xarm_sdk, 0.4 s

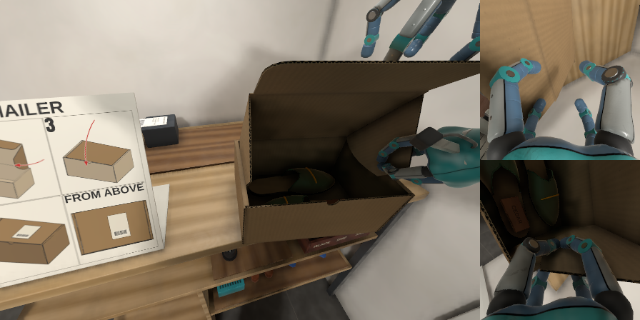R 508 -109 954, 54 51 -66, 82 -51 28, 2, tips 0 -9 122, 9 0 123, 0 7 122, -9 0 123. L 501 -53 1122, 34 10 -94, 39 89 23, 69, tips 0 42 124, 42 0 123, 0 -40 123, -42 0 123. Base. Head 24 36. Camera 156 36 1153, 74 33 -59, 41 -91 0
right.set_servo_cartesian([508.5, -108.7, 954.0, 157.4, -44.1, 74.3])
right.set_gripper_position(12)
right.move_thumb(0.0, -8.5, 121.6)
right.move_index(9.0, 0.0, 122.7)
right.move_middle(0.0, 6.7, 122.1)
right.move_ring(-8.5, 0.0, 123.1)
left.set_servo_cartesian([501.0, -52.9, 1121.9, 166.0, 15.5, 152.7])
left.set_gripper_position(467)
left.move_thumb(0.0, 42.4, 123.6)
left.move_index(41.8, 0.0, 123.3)
left.move_middle(0.0, -40.3, 122.7)
left.move_ring(-41.9, 0.0, 123.4)
base.move(0.0, 0.0, 0.0)
head.move(23.9, 36.0)

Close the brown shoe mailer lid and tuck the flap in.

right.set_servo_cartesian([510.5, -108.2, 959.6, 157.8, -44.8, 74.2])
right.set_gripper_position(0)
right.move_thumb(-1.0, 10.9, 107.5)
right.move_index(-20.5, 4.0, 98.4)
right.move_middle(-2.0, -17.3, 104.1)
right.move_ring(19.5, 3.0, 101.8)
left.set_servo_cartesian([502.2, -50.3, 1107.5, 169.1, 11.2, 152.4])
left.set_gripper_position(608)
left.move_thumb(0.0, 47.4, 123.6)
left.move_index(46.8, 0.0, 123.3)
left.move_middle(0.0, -56.6, 123.3)
left.move_ring(-46.9, 0.0, 123.4)
